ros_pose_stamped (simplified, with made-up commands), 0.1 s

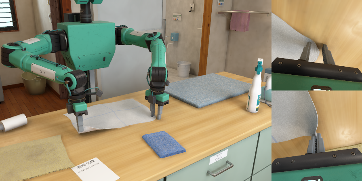R 731 -346 41, 7 -1 -100, 99 -14 7, 2. L 763 26 13, -3 -1 -100, 98 20 -3, 31. Camera 1638 -673 543, -78 52 -34, 56 83 0
right_pose: {position: {x: 0.7311, y: -0.3457, z: 0.0408}, orientation: {x: 0.754, y: 0.656, z: 0.025, w: 0.027}}
right_gripper: {position: 0.0021}
left_pose: {position: {x: 0.7634, y: 0.0261, z: 0.0130}, orientation: {x: -0.633, y: -0.774, z: 0.015, w: 0.009}}
left_gripper: {position: 0.0313}

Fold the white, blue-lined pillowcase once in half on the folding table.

right_pose: {position: {x: 0.7299, y: -0.3460, z: 0.0415}, orientation: {x: 0.754, y: 0.656, z: 0.025, w: 0.027}}
right_gripper: {position: 0.0050}
left_pose: {position: {x: 0.7564, y: 0.0241, z: 0.0091}, orientation: {x: -0.633, y: -0.774, z: 0.006, w: 0.006}}
left_gripper: {position: 0.0283}
